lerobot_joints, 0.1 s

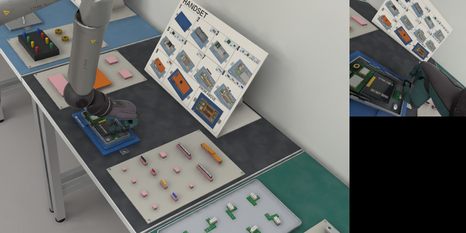R joints 22 74 8 115 -6 -53 -13, 479 -62 41, 14 -3 -99, 99 -6 14, 5, tips 18 31 107, 18 60 109, 7 44 70, -10 40 62, -22 40 56. Torso joints 864. Base. Camera -64 -952 979, 48 59 -64, 81 -58 7
{"j1.pos": 21.7, "j2.pos": 74.3, "j3.pos": 7.7, "j4.pos": 114.9, "j5.pos": -6.5, "j6.pos": -52.7, "j7.pos": -13.4, "grip.pos": 6, "thumb_x.pos": 17.5, "thumb_y.pos": 31.3, "thumb_z.pos": 106.6, "index_x.pos": 18.0, "index_y.pos": 60.0, "index_z.pos": 108.7, "middle_x.pos": 6.5, "middle_y.pos": 43.5, "middle_z.pos": 69.9, "ring_x.pos": -9.6, "ring_y.pos": 40.5, "ring_z.pos": 62.4, "little_x.pos": -21.5, "little_y.pos": 40.1, "little_z.pos": 56.0, "t1.pos": 864.2, "forward.pos": 0.0, "left.pos": 0.0, "turn_left.pos": 0.0}

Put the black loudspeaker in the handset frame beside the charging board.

{"j1.pos": 22.0, "j2.pos": 74.7, "j3.pos": 7.4, "j4.pos": 115.0, "j5.pos": -9.7, "j6.pos": -53.0, "j7.pos": -13.6, "grip.pos": 3, "thumb_x.pos": 17.3, "thumb_y.pos": 32.6, "thumb_z.pos": 105.6, "index_x.pos": 18.3, "index_y.pos": 56.7, "index_z.pos": 107.3, "middle_x.pos": 6.5, "middle_y.pos": 43.5, "middle_z.pos": 70.6, "ring_x.pos": -9.6, "ring_y.pos": 40.5, "ring_z.pos": 62.3, "little_x.pos": -21.3, "little_y.pos": 40.2, "little_z.pos": 56.0, "t1.pos": 864.2, "forward.pos": 0.0, "left.pos": 0.0, "turn_left.pos": 0.0}
